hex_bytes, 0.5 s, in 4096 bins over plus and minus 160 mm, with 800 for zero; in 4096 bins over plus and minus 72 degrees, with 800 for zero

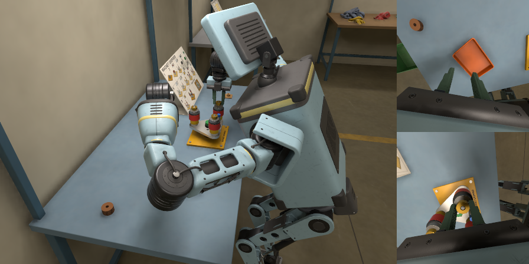R 92 607 1167, 0 100 0, 97 0 -26, 29. L -128 569 749, -1 100 0, 68 1 73, 40. Base. Camera 774, -1 56 83, 100 1 0

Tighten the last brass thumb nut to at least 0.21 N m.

8008007FC7FE800708ABE800800800800800800A23800800800
